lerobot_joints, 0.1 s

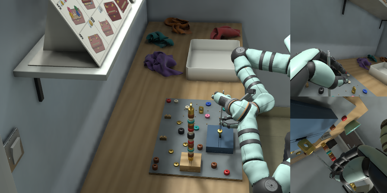R joints 103 49 -92 141 15 -91 30, 495 18 134, 100 5 0, -5 98 -20, 1, tips 13 33 104, 21 46 105, 6 46 105. L joints 74 62 -30 131 77 -52 106, 499 13 247, -8 -88 -48, -96 20 -21, 5, tips 13 -30 105, 18 -48 105, 3 -48 105. Torso joints 98. Base. Camera 516 1463 1176, 17 -83 -54, -98 -16 -5
{"right_j1.pos": 102.6, "right_j2.pos": 48.7, "right_j3.pos": -92.4, "right_j4.pos": 141.3, "right_j5.pos": 15.3, "right_j6.pos": -90.6, "right_j7.pos": 30.3, "right_grip.pos": 1, "right_thumb_x.pos": 12.7, "right_thumb_y.pos": 33.1, "right_thumb_z.pos": 104.4, "right_index_x.pos": 20.6, "right_index_y.pos": 46.4, "right_index_z.pos": 105.3, "right_middle_x.pos": 5.6, "right_middle_y.pos": 46.5, "right_middle_z.pos": 104.9, "left_j1.pos": 73.6, "left_j2.pos": 62.5, "left_j3.pos": -30.0, "left_j4.pos": 130.7, "left_j5.pos": 76.5, "left_j6.pos": -52.0, "left_j7.pos": 105.5, "left_grip.pos": 6, "left_thumb_x.pos": 13.0, "left_thumb_y.pos": -30.3, "left_thumb_z.pos": 104.6, "left_index_x.pos": 17.8, "left_index_y.pos": -47.8, "left_index_z.pos": 105.3, "left_middle_x.pos": 3.5, "left_middle_y.pos": -48.3, "left_middle_z.pos": 104.9, "t1.pos": 98.2, "forward.pos": 0.0, "left.pos": 0.0, "turn_left.pos": 0.0}

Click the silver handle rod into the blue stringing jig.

{"right_j1.pos": 102.2, "right_j2.pos": 48.3, "right_j3.pos": -92.5, "right_j4.pos": 141.0, "right_j5.pos": 14.9, "right_j6.pos": -91.2, "right_j7.pos": 30.3, "right_grip.pos": 0, "right_thumb_x.pos": 13.5, "right_thumb_y.pos": 40.9, "right_thumb_z.pos": 101.7, "right_index_x.pos": 18.9, "right_index_y.pos": 43.0, "right_index_z.pos": 104.1, "right_middle_x.pos": 5.2, "right_middle_y.pos": 43.0, "right_middle_z.pos": 103.7, "left_j1.pos": 73.5, "left_j2.pos": 62.5, "left_j3.pos": -30.0, "left_j4.pos": 130.7, "left_j5.pos": 76.5, "left_j6.pos": -52.0, "left_j7.pos": 105.5, "left_grip.pos": 7, "left_thumb_x.pos": 13.0, "left_thumb_y.pos": -29.8, "left_thumb_z.pos": 104.5, "left_index_x.pos": 17.7, "left_index_y.pos": -47.8, "left_index_z.pos": 105.3, "left_middle_x.pos": 3.5, "left_middle_y.pos": -48.4, "left_middle_z.pos": 104.8, "t1.pos": 98.2, "forward.pos": 0.0, "left.pos": 0.0, "turn_left.pos": 0.0}
